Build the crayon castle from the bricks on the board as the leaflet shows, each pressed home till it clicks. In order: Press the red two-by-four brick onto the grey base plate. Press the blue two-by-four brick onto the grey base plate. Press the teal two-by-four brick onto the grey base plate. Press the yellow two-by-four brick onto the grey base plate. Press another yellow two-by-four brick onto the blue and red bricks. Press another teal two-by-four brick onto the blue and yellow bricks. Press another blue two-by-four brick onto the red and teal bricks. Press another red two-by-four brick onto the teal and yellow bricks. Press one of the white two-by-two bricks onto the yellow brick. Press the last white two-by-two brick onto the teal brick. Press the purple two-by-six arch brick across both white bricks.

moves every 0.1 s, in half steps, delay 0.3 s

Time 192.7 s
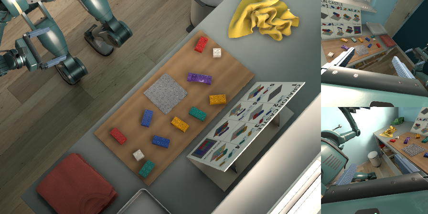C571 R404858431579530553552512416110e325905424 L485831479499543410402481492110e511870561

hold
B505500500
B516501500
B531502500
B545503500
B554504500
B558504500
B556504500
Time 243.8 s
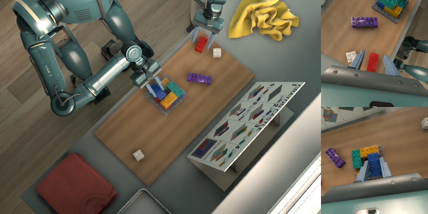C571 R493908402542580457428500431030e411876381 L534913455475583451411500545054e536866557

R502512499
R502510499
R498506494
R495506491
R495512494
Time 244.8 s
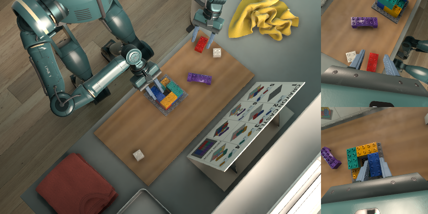C571 R493914401542579456427500431030e409879381 L534913455475583451411500545054e536866557

hold
R500518500503500503500 L501524502
R501506502500500500511 L500544506
R501502502 L500548506
L500538503498500501466
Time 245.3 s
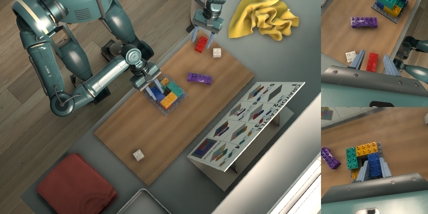C571 R493914401543578455427500431030e409880381 L534913455475583451411500545054e536866557

L500524500
L500512500
hold
hold
hold
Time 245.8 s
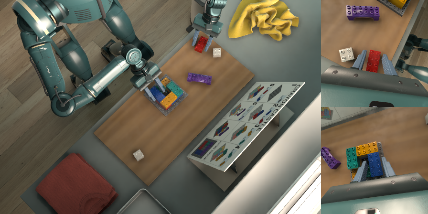C571 R493915401543578454427500431041e409880381 L534923456474583451411500545046e535868558

hold
R500478497 L497478497
R498458489500500500513 L492454491
R486462456500504500500 L470450468502506499500e513492473
R476480423501508502500 L448460442502514499500
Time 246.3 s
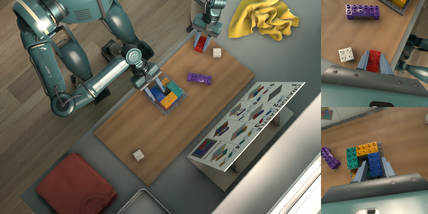C571 R493914401543578455427500431041e409880381 L534923456474583451411499545030e535868558

R472498403501510502500 L433472425500518500500
R471508399500510500500e436486478 L428480419500518500500
R469514397500510500500 L427484418500518500500
R469514397501510502500 L427484418500518500500
R469514397501510502500 L427484418498518501500
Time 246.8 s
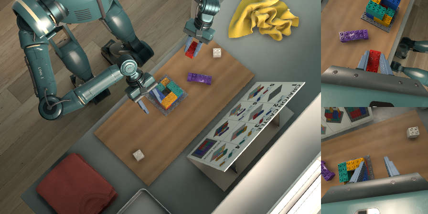C571 R488908387540578453424500435054e401875377 L524913445471583453415500553030e539868547

R469512397498510501500 L428484417497518500500
R471514401498510501500 L431486422499518498500
R473512407500508500500 L436490429500518500500e486492404
R479508426500506500500 L456506448500512500500e486498435
R485506452500504500500 L477518473
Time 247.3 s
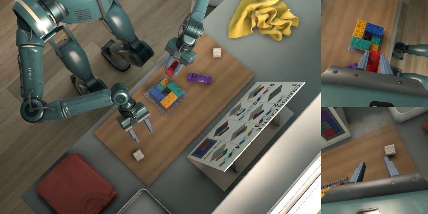C571 R479911356535579449418500443054e386873374 L502908421462583459426500568030e540873519

R493502477 L491516489
hold
R500500500
hold
hold
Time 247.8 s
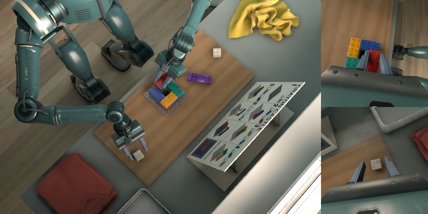C571 R474913342533579449416500446054e381872373 L493910411460583462431500573030e537873504

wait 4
R498500501 L500506500500498500500
L498512501500496500500
R500500500500502500500 L498518501
L500520500
L502518496
L501516492
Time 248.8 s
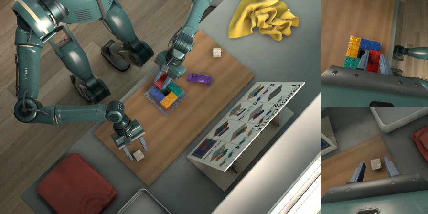C571 R474913343533579448415500447054e381872373 L493911412460583461430500572030e537874505

L500512494
L500510497
L500512500
L500520500
R500502500 L501530502
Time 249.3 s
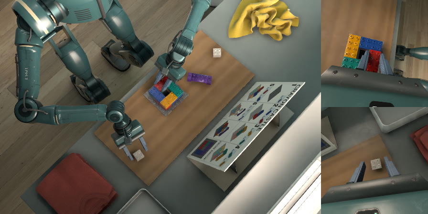C571 R474913343532579448415500447054e381873373 L493916411460583461430500572030e536876504

L501542502
L501538502
L501538502
hold
hold
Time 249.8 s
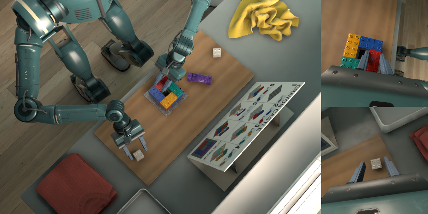C571 R474913343533579448415500447054e381872373 L493917411459582460430501572030e536877505

R502512496500496500500 L500520500503500497500
R502522496500494500500 L500506500500500500511
R500532497 L500502500
R502532499500500500466
R501524502
R501514502 L500498500
